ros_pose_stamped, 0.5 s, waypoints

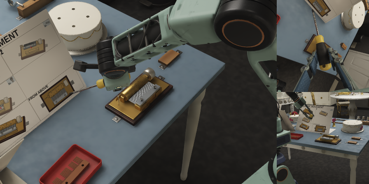R 548 132 1019, 46 -35 -81, 76 -32 57, 32. Base. Camera -134 626 1859, 52 -44 -73, -64 -77 1
pose: {position: {x: 0.5478, y: 0.1322, z: 1.0191}, orientation: {x: 0.805, y: 0.509, z: 0.107, w: 0.287}}
gripper: {position: 0.0321}
base: {forward: 0.0000, left: 0.0000, turn_left: 0.000}

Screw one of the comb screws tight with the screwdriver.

pose: {position: {x: 0.5673, y: 0.0184, z: 1.0579}, orientation: {x: 0.529, y: 0.715, z: -0.130, w: 0.438}}
gripper: {position: 0.0000}
base: {forward: 0.0001, left: 0.0000, turn_left: 0.000}
